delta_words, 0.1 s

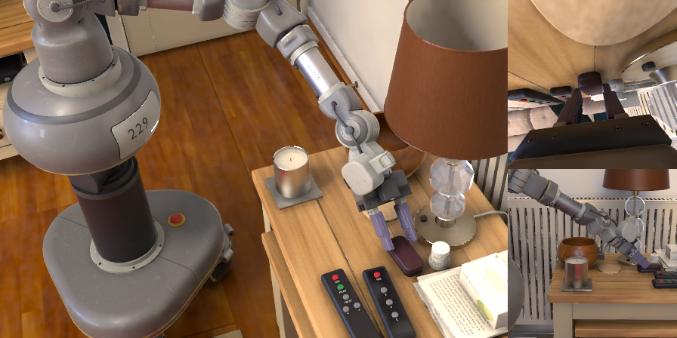R 174 1041 893, 28 67 -69, 93 0 37, 39. Camera 1648, -7 68 73, 100 10 0

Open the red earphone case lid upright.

R away 1 tipnear 1 ccw 1 tipleft 3 close 10
